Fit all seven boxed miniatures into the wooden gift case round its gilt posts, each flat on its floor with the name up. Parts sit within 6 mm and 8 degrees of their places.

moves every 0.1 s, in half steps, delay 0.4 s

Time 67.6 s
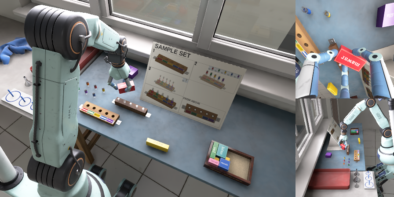C551 R476684412503600504593496537042t500472646i527515646m475514647e453566346

R589500433494450501500
R592500438494450501500
R593498441495450503500i493498498
R593500444495450503500
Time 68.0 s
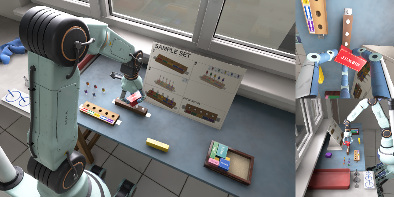C551 R490685396501600501575499566042t500472646i527515646m475514647e455564340

R595500445496450502500
R596500446496452502500
R598500447495452503500
R598502447495450503500
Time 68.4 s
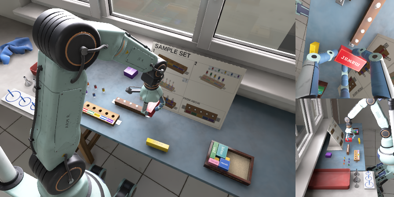C551 R512684381498600498541503591042t500472646i527515646m475514647e463565339

R599502446496450505500
R599500448496450505500
R601500450498450506500
R601500450499450504500
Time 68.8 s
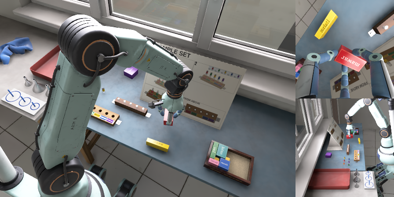C551 R533684369497600494505506600042t500472646i527515646m475514647e474569339

R601500450499450504500
R598500450498450506500
R598502450498452506500
R598502450498452506500
